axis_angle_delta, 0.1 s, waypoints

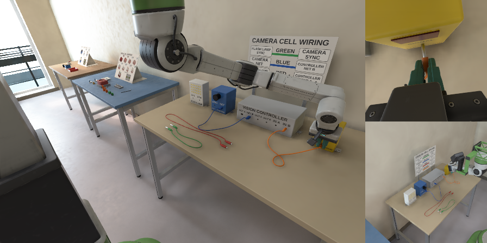R 838 -373 56, 44 0 -90, 1 -100 0, 11. Base. Camera -10 -462 595, 55 66 -51, 73 -68 -8

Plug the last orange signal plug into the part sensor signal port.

position: 0.7 0.0 0.0; rotation: 0.38 -0.70 0.61 0.2; gripper: 0.0
base: 0.0 0.0 0.0
